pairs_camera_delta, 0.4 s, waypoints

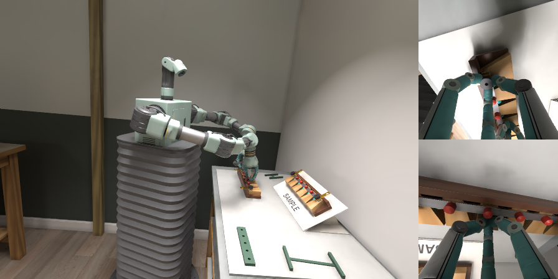R 245 232 1341, 9 95 30, 31 -32 90, 0, tips 0 -5 145, 4 4 146, -5 3 146. L 224 184 1502, -11 97 21, 95 5 31, 18, tips 0 15 146, 17 -10 146, -14 -8 146. Base. Camera 547, 9 -97 -21

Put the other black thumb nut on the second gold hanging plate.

R: position x=-1 y=+9 z=+2 rotation rx=-0.1 ry=+0.0 rz=+0.3 grip=+42 thumb thumb_x=+0 thumb_y=+26 thumb_z=-19 index index_x=-33 index_y=-21 index_z=-32 middle middle_x=+34 middle_y=-20 middle_z=-33 | L: position x=-2 y=+2 z=-1 rotation rx=-5.8 ry=+58.8 rz=+12.3 grip=-15 thumb thumb_x=+2 thumb_y=-16 thumb_z=-9 index index_x=-25 index_y=+15 index_z=-17 middle middle_x=+23 middle_y=+11 middle_z=-15 | base forward=+0 left=+0 turn_left=+0.0
